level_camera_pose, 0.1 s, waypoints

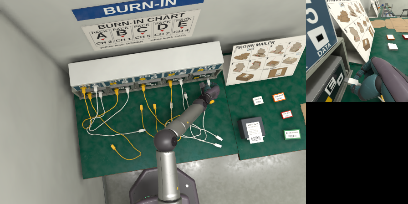R 337 1515 399, -10 77 63, 99 1 15, 3, tips 15 34 124, 16 60 125, 7 45 63, -10 42 56, -22 42 51. Base. Camera 1581, 0 98 19, 100 0 0
R584879350490577563599501515003t500500500i500500500m500500500r500500500l500500500 B500500500

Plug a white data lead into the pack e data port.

R584879352491581558599501515001t501514495i502485494m500499501l501499501
